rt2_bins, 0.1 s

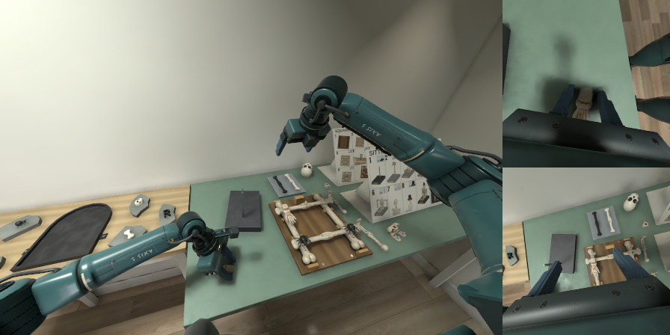R 551 -275 322, 49 1 -87, 1 -100 -1, 96. L 390 -23 18, -15 -40 -90, -93 36 0, 43. Base. Camera 116 -22 570, 81 -21 -55, -25 -97 0

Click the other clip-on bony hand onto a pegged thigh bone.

0 128 128 128 128 128 128 33 128 128 129 128 128 128 248 128 128 128
